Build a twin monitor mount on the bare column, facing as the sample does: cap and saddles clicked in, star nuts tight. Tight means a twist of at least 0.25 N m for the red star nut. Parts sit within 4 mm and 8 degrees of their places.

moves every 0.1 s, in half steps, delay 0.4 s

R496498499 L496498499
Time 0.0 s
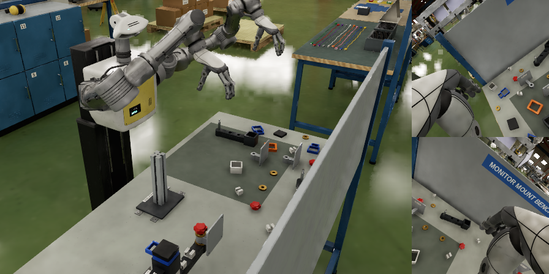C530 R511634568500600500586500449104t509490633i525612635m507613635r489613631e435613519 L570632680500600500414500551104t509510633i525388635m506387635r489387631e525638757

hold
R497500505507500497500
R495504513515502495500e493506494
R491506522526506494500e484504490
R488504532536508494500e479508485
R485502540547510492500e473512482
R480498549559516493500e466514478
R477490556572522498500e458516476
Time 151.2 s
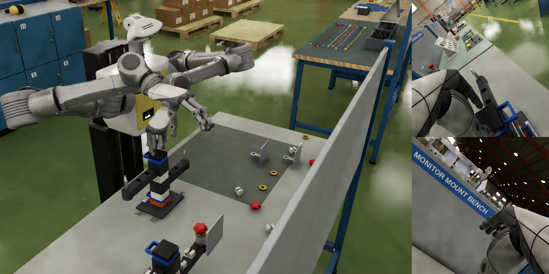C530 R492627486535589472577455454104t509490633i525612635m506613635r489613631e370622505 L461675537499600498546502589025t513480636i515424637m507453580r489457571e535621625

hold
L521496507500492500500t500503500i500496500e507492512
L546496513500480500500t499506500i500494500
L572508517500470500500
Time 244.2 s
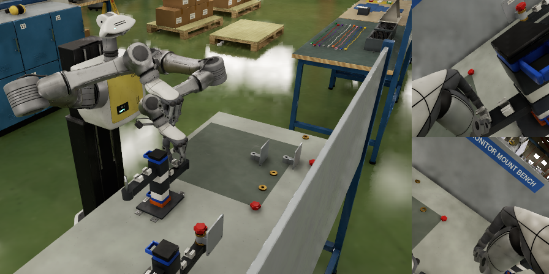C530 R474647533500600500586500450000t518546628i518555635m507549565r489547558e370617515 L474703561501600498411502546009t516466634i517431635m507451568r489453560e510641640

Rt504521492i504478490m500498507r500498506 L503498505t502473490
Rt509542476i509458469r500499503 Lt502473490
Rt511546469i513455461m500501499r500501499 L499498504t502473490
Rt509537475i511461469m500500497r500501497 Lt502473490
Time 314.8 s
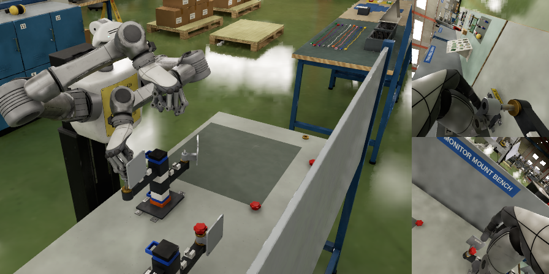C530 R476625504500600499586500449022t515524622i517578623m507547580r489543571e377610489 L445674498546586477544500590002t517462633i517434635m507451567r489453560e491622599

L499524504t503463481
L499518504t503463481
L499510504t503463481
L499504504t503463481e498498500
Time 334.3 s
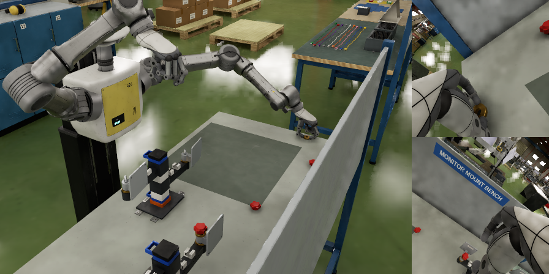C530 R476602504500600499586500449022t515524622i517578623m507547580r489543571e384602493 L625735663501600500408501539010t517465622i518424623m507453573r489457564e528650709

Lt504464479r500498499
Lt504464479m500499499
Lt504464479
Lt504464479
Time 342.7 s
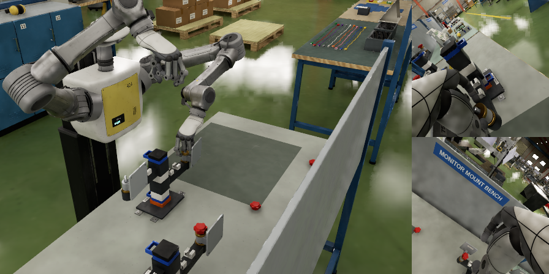C530 R476602504500600499586500449022t515524622i517578623m507547580r489543571e384602493 L483703576499600500548500587018t516470622i518418624m507452569r489454561e531626674

Lt500501500i500503500r500501503
L500486502m500500501
L501460502500498500500i500502500
L512432503498494500500
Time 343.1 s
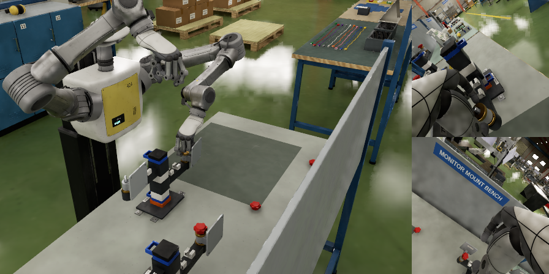C530 R476602504500600499586500449022t515524622i517578623m507547580r489543571e384602493 L483703576499600500548500587023t515476622i517419623m507454578r489455568e531626674

L526408504500490498500
L544400504500482500500e475444537
L567414505500474500500e478458542
L586438508500468500500e485476540
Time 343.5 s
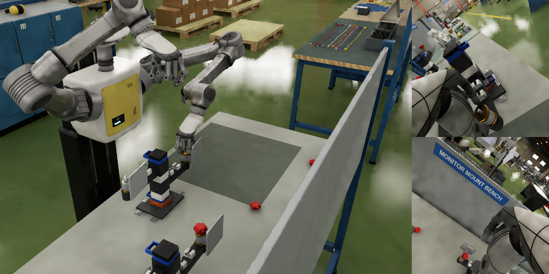C530 R476602504500600499586500449022t515524622i517578623m507547580r489543571e384602493 L483697576499600500547500588022t515476622i517422623m507453580r489456571e529621677

L599462507500464500500
L605482508500462498500
L605498508500460498500
L603510507500460498500
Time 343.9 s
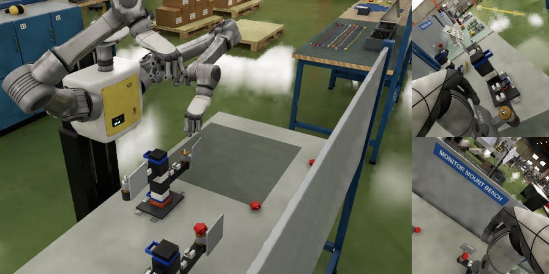C530 R475602504500600499586500449022t515524622i517578623m507547580r489543571e384602493 L495678577499600500533501594022t515476622i517422623m507453580r489456571e524611686

L603520506500460498500e503510505
L603526506500460498500e505510497
L603530506499460498500
L601536507499462498500
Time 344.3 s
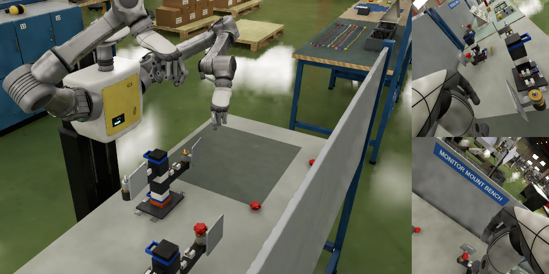C530 R476602504500600499586500449022t515524622i517578623m507547580r489543571e384602493 L518675578499600500504500600022t515476622i517422623m507453580r489456571e524613691

L599540507500462498500
L599542507501462496500
L599546507501462496500e515526473
L598548504500462498500
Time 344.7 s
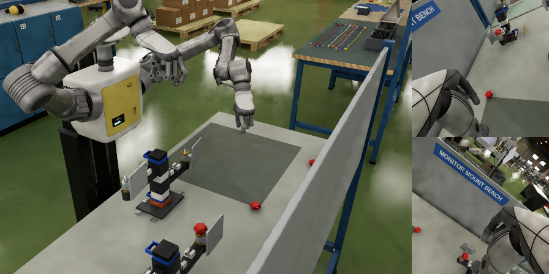C530 R476602504500600499586500449022t515524622i517578623m507547580r489543571e384602493 L541681579499600499475501597022t515476622i517422623m507453580r489456571e525616691

L596550504499464498500
L595554506499464496500
L595556506501464496500
L593558505500464498500
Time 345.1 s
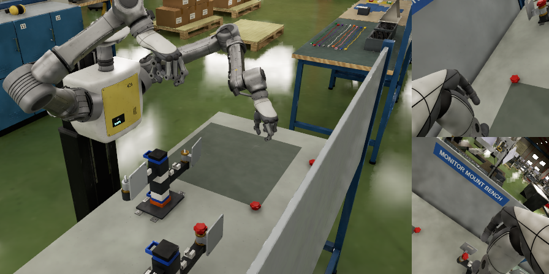C530 R476602504500600499586500449022t515524622i517578623m507547580r489543571e384602493 L563690581499600500448500586022t515476622i517422623m507453580r489456571e528622686

L591560505500464498500e513548443
L591562505499464496500e511548437
L590562502499466496500e507558434
L585564503500468498500
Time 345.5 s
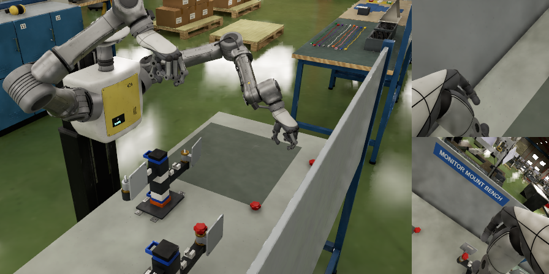C530 R476602504500600499586500449022t515524622i517578623m507547580r489543571e384602493 L582700581499600500429500571022t515476622i517422623m507453580r489456571e531629681

L577562504500470498500
L561556502501476496500
L543548502501482496500
L524536502501488496500
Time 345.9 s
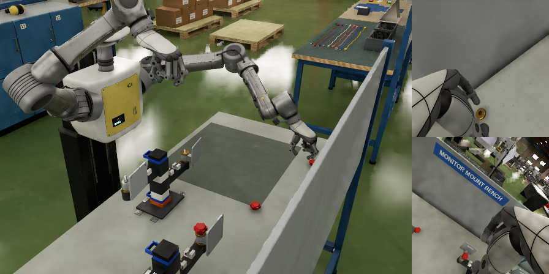C530 R476602504500600499586500449022t515524622i517578623m507547580r489543571e384602493 L605714583499600499412499547022t515476622i517422623m507453580r489456571e534642665

L508518500
hold
hold
hold
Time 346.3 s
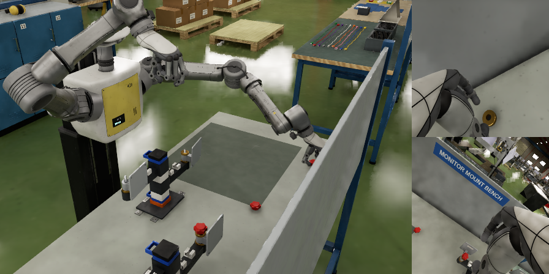C530 R476602504500600499586500449022t515524622i517578623m507547580r489543571e384602493 L617725583499600500405499533022t515476622i517422623m507453580r489456571e533652655

hold
hold
hold
hold
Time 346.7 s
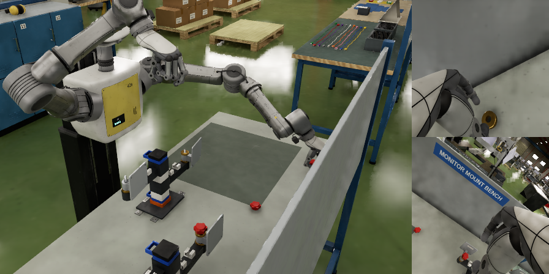C530 R476602504500600499586500449022t515524622i517578623m507547580r489543571e384602493 L619727583500600500405500530022t515476622i517422623m507453580r489456571e533654653

L494512501
L494526501
L496532501
L498528501
L498520501
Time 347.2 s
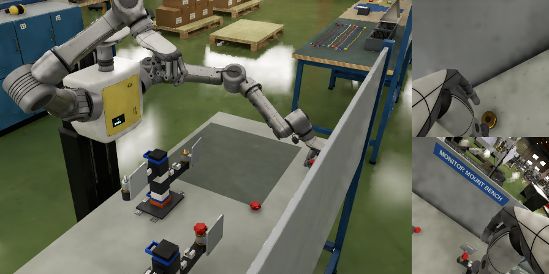C530 R476602504500600499586500449022t515524622i517578623m507547580r489543571e384602493 L619728583500600500405500531022t515476622i517422623m507453580r489456571e533654653

L495512503
L495506503
hold
hold
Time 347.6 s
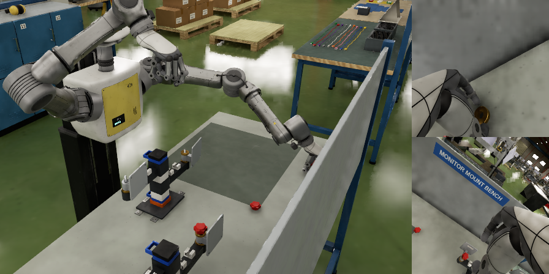C530 R476602504500600499586500449022t515524622i517578623m507547580r489543571e384602493 L618735582500600500405500531022t515476622i517423623m507453580r489456571e532659652

Li500500501
Lt500499501i500501501
Lt501496501i501504501
hold
Lt501495500i501505500
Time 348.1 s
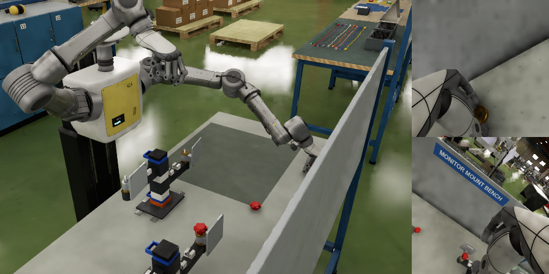C530 R475602504500600499586500449022t515524622i517578623m507547580r489543571e384602493 L618735582501600500405501531022t515476622i517422623m507453580r489456571e532660652

Lt501495500i500505500
Lt501495500
Lt500500501i500501500
Lt501485495i502515494m500500499r500500499
Lt503469487i506529484m500500497r500500497
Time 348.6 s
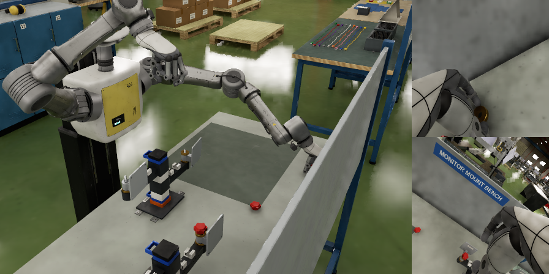C530 R475602504500600499586500449022t515524622i517578623m507547580r489543571e384602493 L618735582501600500405501531016t516472622i518427623m507453580r489456571e532660652

Lt505458478i509537474m500500496
Lt505459479r500500497
Lt505459479i509538474m500500497r500500497
Lt505461479i509539473m500500497r500500497
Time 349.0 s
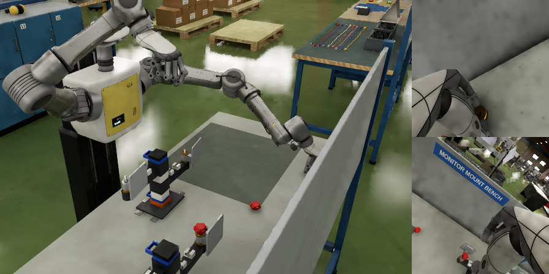C530 R475602504500600499586500449022t515524622i517578623m507547580r489543571e384602493 L618735582501600500405501531012t516469622i518429622m507453579r489456571e532660652

Lt504462479m500500497r500500497
L499502504t504463479m500500497r500499497
L499500504t504463480i509541473m500500497r500499497
L497498503t504463480m500500497r500499497
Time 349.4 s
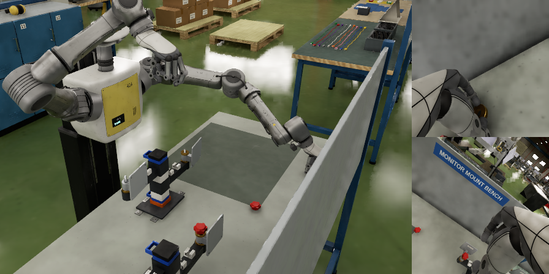C530 R475602504500600499586500449022t515524622i517578623m507547580r489543571e384602493 L618735582501600500405501531010t517466622i518427622m507453575r489456567e532660652

Lt504463480m500499497
Lt504463479r500499498
Lt504464479i509542472
Lt504464479m500499499r500499499
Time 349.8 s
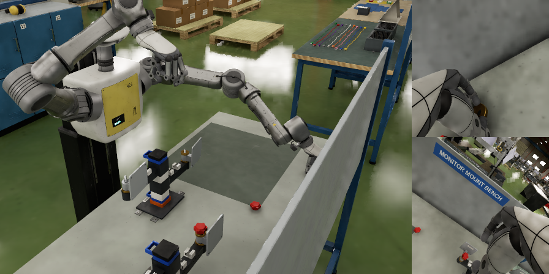C530 R476602504500600499586500449022t515524622i517578623m507547580r489543571e384602493 L618735582500600500405501531010t517465621i518426622m507453571r489455563e532660652

Lt504464479
Lt504464479
Lt504464479
Lt504464479
L497498503t503464479
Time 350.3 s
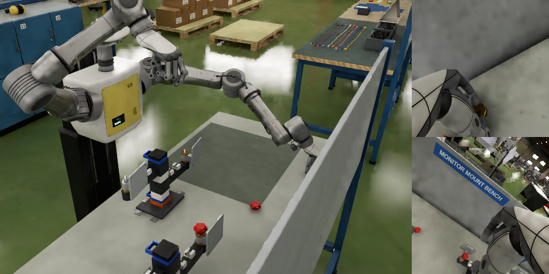C530 R476602504500600499586500449022t515524622i517578623m507547580r489543571e384602493 L618735583500600500405500531010t517464622i518425622m507451568r489454560e532660652

L497498505t503464479
Lt503464479
Lt503465479
Lt503465479
Lt503465479
L494482501t503465480e500490492
L488456497500502500500t503465480e502470499
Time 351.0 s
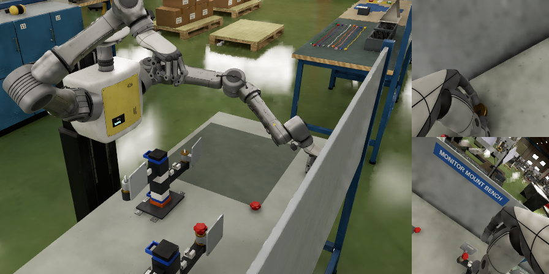C530 R476602504500600499586500449022t515524622i517578623m507547580r489543571e384602493 L618735583500600500405500531010t517464622i518425622m507451568r489454560e532659652

Re506500499 L471428491500506500500t503465480e503448515
L447410482500510500500t503465479
L429406471500514500500t503465479
L418412465500516502500t503465479
L410422463500518502500t503465479e495440513
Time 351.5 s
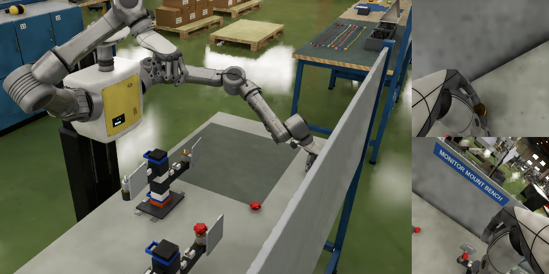C530 R476602504500600499586500449022t515524622i517578623m507547580r489543571e384602493 L617729582500600500405500532010t517464622i518425622m507451568r489454560e533652655

L405428459501518502500t503465479e490442508
L401432459501520502500t503465479e489450502
L399438458500520502500t503465479e488454499
L397442456500520502500t503465479e487460493
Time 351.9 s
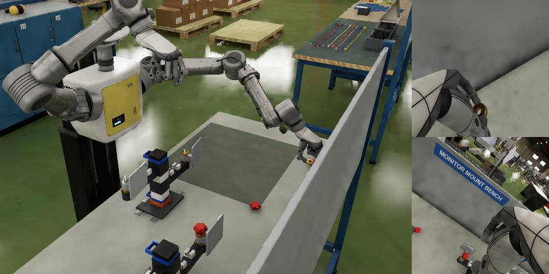C530 R475602504500600499586500449022t515524622i517578623m507547580r489543571e384602493 L601710575501600500409501541010t517464622i518425622m507451568r489454560e533637663

L397444456501520502500t503465479
L395446455501522502500t503465479
L393448455500522502500t503465479
L393452455500522502500t503465479e484466472
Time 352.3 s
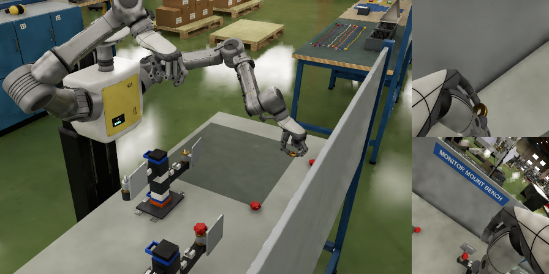C530 R476602504500600499586500449022t515524622i517578623m507547580r489543571e384602493 L580697566501600500416501554010t517464622i518425622m507451568r489454560e530626664

L394456453501522502500t503465479e481466465
L392456452502522500500t503465479e482472463
L392458454500520500500t503465479e480474461
L392462454500520502500t502465479e479474458
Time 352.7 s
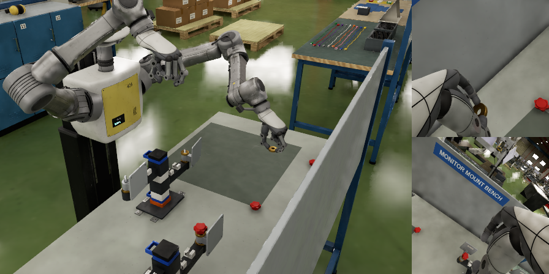C530 R476602504500600499586500449022t515524622i517578623m507547580r489543571e384602493 L561687557501600500424501565010t517464622i518425622m507451568r489454560e528620662

L393464455500522502500t502465479e477476456
L393464455500522500500t502465479e474478453
L393466457500522500500t502465479e472480451
L391468456500522502500t502465479e471482448
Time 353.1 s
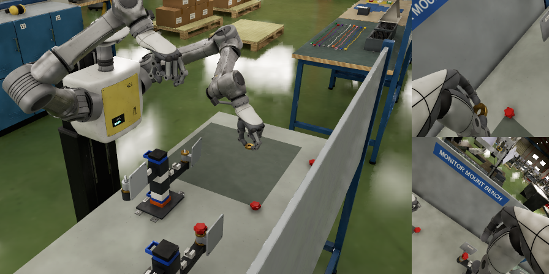C530 R476602504500600499586500449022t515524622i517578623m507547580r489543571e384602493 L534677545501600501437500577010t517464622i518425622m507451568r489454560e522611653

L392470454500522502500t502465479e468486443
L390476454500522500500t502465479e465488440
L390476454500522500500t502465479e461490440
L392478454500522502500t502465479e461494440
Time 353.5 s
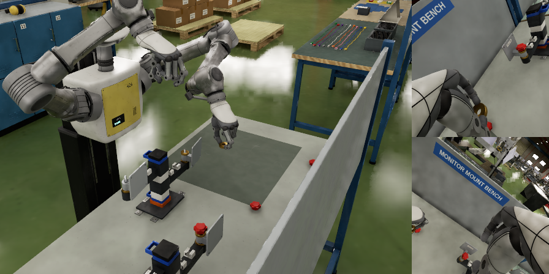C530 R475602504500600499586500449022t515524622i517578623m507547580r489543571e384602493 L514670536501600501449500586010t517464622i518425622m507451568r489454560e518607645

L390482454500522502500t502465479e457496439
L390488454498522500500t502465479e453500436
L390494454500522500500t502465479e451506435
L390498454500522502500t502465479e449510435
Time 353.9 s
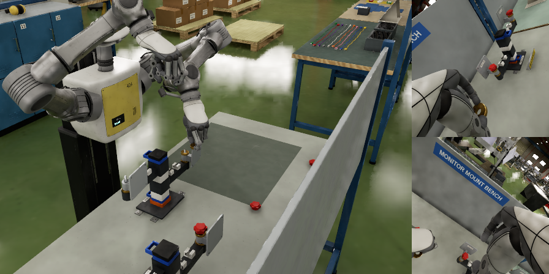C530 R475602504500600499586500449022t515524622i517578623m507547580r489543571e384602493 L487664523501600502466499594010t517464622i518425622m507451568r489454560e507602629

L390508454498522501500t502465479e446516434
L401522459498520500500t502465479
L415538466498516500500t502465479
L438548475498512501500t502465479
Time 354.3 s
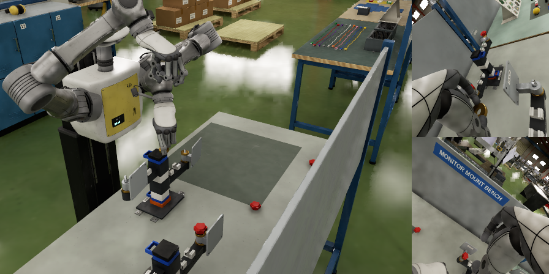C530 R475602504500600499586500449022t515524622i517578623m507547580r489543571e384602493 L463663512501600502482498598010t517464622i518425622m507451568r489454560e496602615

L466550488498508501500t502465479
L486538497t502465479
L495518503t502465479
L499502504500500500500t502465479
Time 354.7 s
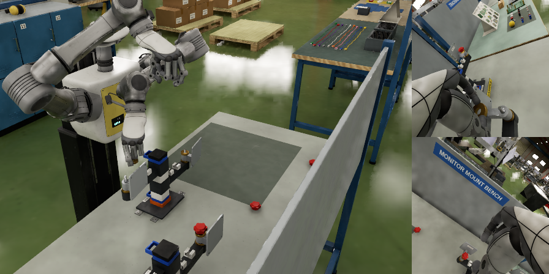C530 R475602504500600499586500449022t515524622i517578623m507547580r489543571e384602493 L442669503501600502496498600010t517464622i518425622m507451568r489454560e486608603

L499498504t502465479
Lt502465479
Lt501465479
Lt501465479
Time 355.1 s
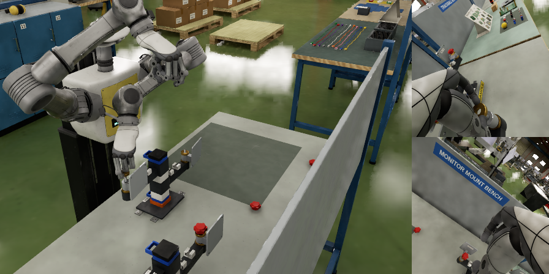C530 R476602504500600499586500449022t515524622i517578623m507547580r489543571e384602493 L439676502501600501498499600010t517464622i518425622m507451568r489454560e486611602

L503498503t501465479
Lt501465479
Lt501465479
L499496504t501465479
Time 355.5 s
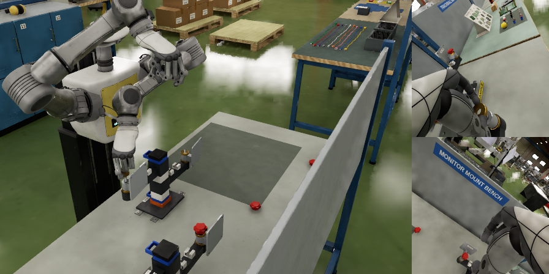C530 R475602504500600499586500449022t515524622i517578623m507547580r489543571e384602493 L439676502501600501499499600010t517464622i518425622m507451568r489454560e486611601

Lt501465479
Lt501465479
L500500502502500500500t501465479
L500502502503500503500t501465479
L499508504503500503500t501465479e495502495
L499512504t501465479e495502495
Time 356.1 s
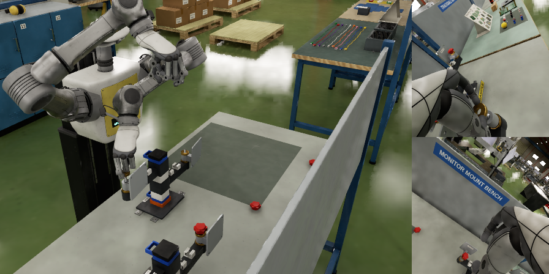C530 R475602504500600499586500449022t515524622i517578623m507547580r489543571e384602493 L439676502501600501499499600010t517464622i518425622m507451568r489454560e486611602

L499512504t501465479e498510491
L499512504t501465479
L499514504t501465479
L499516504t501465479
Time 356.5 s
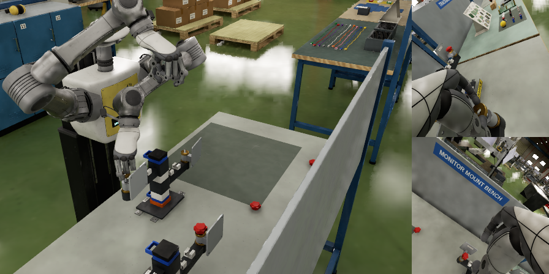C530 R476602504500600499586500449022t515524622i517578623m507547580r489543571e384602493 L439678502500600504499496600010t517464622i518425622m507451568r489454560e486611601

L499512504t501465479
L499508504t501465479
Lt500465479
Lt500465479
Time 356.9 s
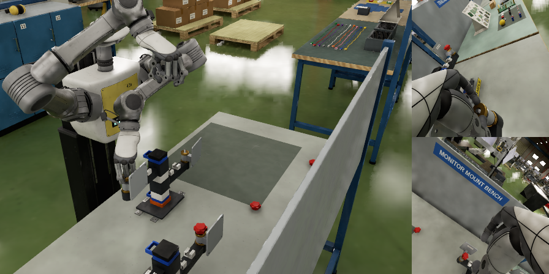C530 R476602504500600499586500449022t515524622i517578623m507547580r489543571e384602493 L439681502500600504499496600010t517464622i518425622m507451568r489454560e486613600

Lt500465479
Lt500465479
Lt500465479
Lt500465479
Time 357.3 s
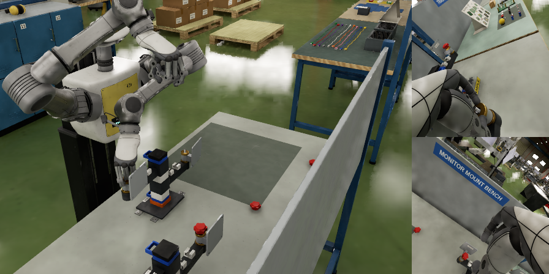C530 R475602504500600499586500449022t515524622i517578623m507547580r489543571e384602493 L439683502500600504499496600010t517464622i518424622m507451568r489454560e487614600

L500498502t499481491i504525490
Lt500499500i500501500
Lt500501500i500499500
hold
Li500499500
Lt500500499i500499500
Lt499504500i499496500
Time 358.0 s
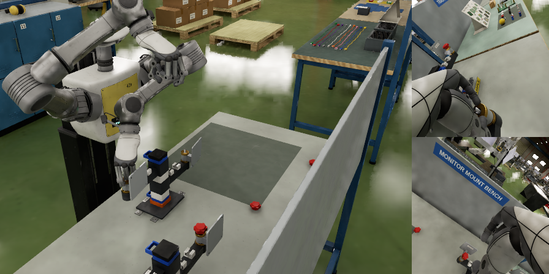C530 R475602504500600499586500449022t515524622i517578623m507547580r489543571e384602493 L439683502500600504499496600012t517466622i518423622m507451568r489454560e487614600

hold
Lt499504500m500501502r500501502
Lt499506500m500501506r500501505
Lt499506501i500501501m500502508r500501506
Lm500501508r500501506
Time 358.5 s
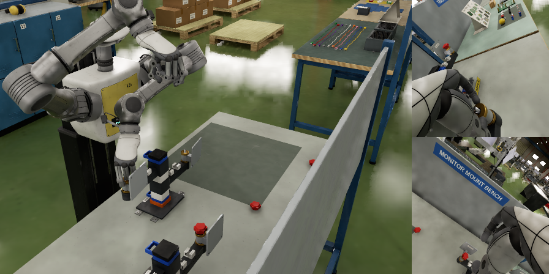C530 R475602504500600499586500449022t515524622i517578623m507547580r489543571e384602493 L439683502500600504499496600014t517467621i518421622m507451568r489454560e487614600

Li500502501m500500506r500501505
Lt500501500i500502500r500501504
Li500503500m500500502r500501503
R499484504 L499486504i500502500m500500501
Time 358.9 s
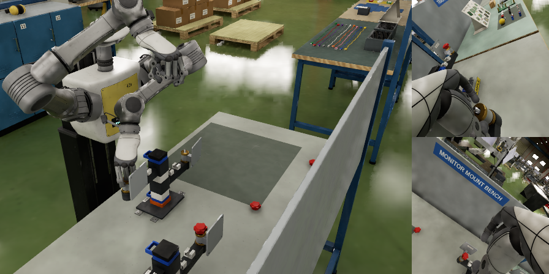C530 R475602504500600499586500449022t515524622i517578623m507547580r489543571e384602493 L439683502500600504499496600022t516474622i517419623m507453573r489455565e487614600

R499462504 L501468504
R499436506 L505446505
R499412506e530460530 L510428509500498500500
R499412506 L518424510
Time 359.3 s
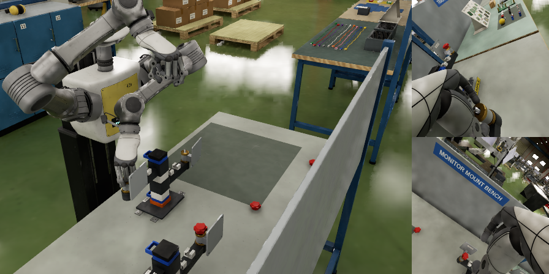C530 R475602504500600499586500449022t515524622i517578623m507547580r489543571e384602493 L439683502500600504499496600022t515476623i517421623m507453579r489456570e487614600

R499432506 L524430510502498499500
R500458502e512478521 L529446509e501480515
L529460509502498500500
L521476509500498500500
